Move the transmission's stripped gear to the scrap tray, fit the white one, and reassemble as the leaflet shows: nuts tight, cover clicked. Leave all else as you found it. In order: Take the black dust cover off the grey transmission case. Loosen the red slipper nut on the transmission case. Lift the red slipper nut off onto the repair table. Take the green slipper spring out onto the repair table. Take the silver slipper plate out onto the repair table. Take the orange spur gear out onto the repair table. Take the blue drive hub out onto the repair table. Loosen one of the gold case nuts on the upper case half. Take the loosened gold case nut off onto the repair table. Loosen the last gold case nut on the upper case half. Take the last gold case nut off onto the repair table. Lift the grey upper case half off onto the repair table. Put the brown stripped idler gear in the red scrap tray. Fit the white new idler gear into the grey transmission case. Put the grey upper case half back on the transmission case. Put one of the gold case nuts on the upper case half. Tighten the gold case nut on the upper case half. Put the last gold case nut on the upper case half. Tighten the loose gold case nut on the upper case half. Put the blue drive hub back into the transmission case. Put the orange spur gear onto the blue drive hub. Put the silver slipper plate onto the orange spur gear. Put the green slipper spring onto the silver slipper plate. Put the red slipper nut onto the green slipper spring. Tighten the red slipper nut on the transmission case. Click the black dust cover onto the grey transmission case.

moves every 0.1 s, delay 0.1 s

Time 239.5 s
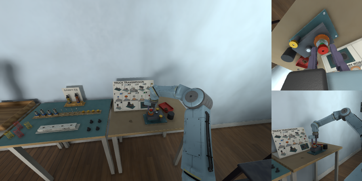C530 R537645412500600500403500524025e571567343

R498500500500508500500
R499500499500521500500
R498501497500534500500e484487496
R497501496500545500500e475482494
R496501497500551500500e478485495
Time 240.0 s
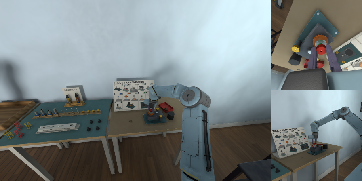C530 R536645411500600500424500565023e565562342

R496500497500552500500e484490497
R496501498500551500500
R495500499500552500500
R495500500500553500500
R495500501500554500500
